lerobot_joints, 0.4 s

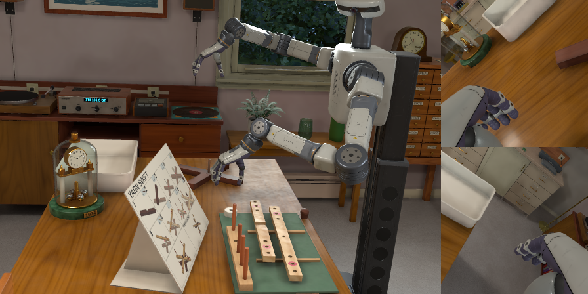R joints 98 51 -81 97 -110 79 -133, 626 -246 363, 0 0 -100, 100 0 0, 96, tips 15 -12 123, 21 106 124, 4 106 125, -13 107 122, -28 104 102. L joints 16 52 -27 116 30 -70 40, 515 295 88, 2 1 -100, -100 0 -2, 62, tips 15 -9 124, 21 -86 125, 4 -85 125, -13 -86 121, -27 -86 110. Torso joints 742. Base. Camera 509 1983 747, 2 -95 -30, -100 -4 5
{"right_j1.pos": 97.8, "right_j2.pos": 50.8, "right_j3.pos": -81.0, "right_j4.pos": 97.1, "right_j5.pos": -109.9, "right_j6.pos": 78.5, "right_j7.pos": -133.2, "right_grip.pos": 100, "right_thumb_x.pos": 15.0, "right_thumb_y.pos": -12.0, "right_thumb_z.pos": 123.1, "right_index_x.pos": 21.1, "right_index_y.pos": 105.6, "right_index_z.pos": 124.2, "right_middle_x.pos": 3.9, "right_middle_y.pos": 106.3, "right_middle_z.pos": 125.3, "right_ring_x.pos": -12.5, "right_ring_y.pos": 106.7, "right_ring_z.pos": 121.6, "right_little_x.pos": -28.1, "right_little_y.pos": 104.4, "right_little_z.pos": 102.2, "left_j1.pos": 15.7, "left_j2.pos": 52.2, "left_j3.pos": -27.2, "left_j4.pos": 116.4, "left_j5.pos": 30.0, "left_j6.pos": -69.9, "left_j7.pos": 39.9, "left_grip.pos": 64, "left_thumb_x.pos": 15.1, "left_thumb_y.pos": -8.5, "left_thumb_z.pos": 124.1, "left_index_x.pos": 21.0, "left_index_y.pos": -85.8, "left_index_z.pos": 125.3, "left_middle_x.pos": 3.8, "left_middle_y.pos": -85.0, "left_middle_z.pos": 125.4, "left_ring_x.pos": -12.8, "left_ring_y.pos": -85.8, "left_ring_z.pos": 121.5, "left_little_x.pos": -27.0, "left_little_y.pos": -86.3, "left_little_z.pos": 110.0, "t1.pos": 742.1, "forward.pos": 0.0, "left.pos": 0.0, "turn_left.pos": 0.0}

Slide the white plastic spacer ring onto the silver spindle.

{"right_j1.pos": 97.8, "right_j2.pos": 50.8, "right_j3.pos": -81.1, "right_j4.pos": 97.0, "right_j5.pos": -109.9, "right_j6.pos": 78.5, "right_j7.pos": -133.2, "right_grip.pos": 100, "right_thumb_x.pos": 14.9, "right_thumb_y.pos": -12.0, "right_thumb_z.pos": 123.1, "right_index_x.pos": 21.1, "right_index_y.pos": 105.6, "right_index_z.pos": 124.3, "right_middle_x.pos": 3.9, "right_middle_y.pos": 106.3, "right_middle_z.pos": 125.3, "right_ring_x.pos": -12.6, "right_ring_y.pos": 106.7, "right_ring_z.pos": 121.6, "right_little_x.pos": -28.2, "right_little_y.pos": 104.3, "right_little_z.pos": 102.2, "left_j1.pos": 6.2, "left_j2.pos": 63.5, "left_j3.pos": -20.6, "left_j4.pos": 110.3, "left_j5.pos": 40.7, "left_j6.pos": -55.4, "left_j7.pos": 33.8, "left_grip.pos": 65, "left_thumb_x.pos": 15.2, "left_thumb_y.pos": -8.6, "left_thumb_z.pos": 124.1, "left_index_x.pos": 21.0, "left_index_y.pos": -86.5, "left_index_z.pos": 125.3, "left_middle_x.pos": 3.8, "left_middle_y.pos": -85.2, "left_middle_z.pos": 125.4, "left_ring_x.pos": -12.7, "left_ring_y.pos": -86.0, "left_ring_z.pos": 121.5, "left_little_x.pos": -28.0, "left_little_y.pos": -88.5, "left_little_z.pos": 108.9, "t1.pos": 742.1, "forward.pos": 0.0, "left.pos": -0.1, "turn_left.pos": 0.0}
